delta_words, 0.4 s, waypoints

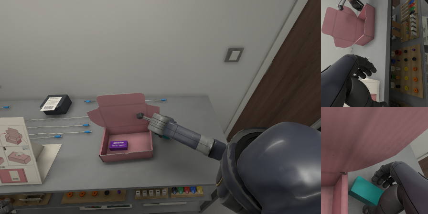R 19 641 454, -5 100 2, 43 0 90, 53, tips 15 13 124, 21 81 125, 4 81 125, -13 82 122, -27 82 111. L -491 541 49, -28 91 32, -75 0 -66, 67, tips 15 -6 124, 21 -87 125, 4 -87 125, -12 -88 121, -27 -88 109. Base. Head -32 45. Camera 1523, 0 71 71, 100 0 0

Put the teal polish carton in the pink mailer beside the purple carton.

R left 3 down 13 away 1 tipaway 0 close 13t500507500i500493500m500493500r500491500l499508498 L right 0 close 1t500500500i500500500m500500500r500500500l500498500 B500500500
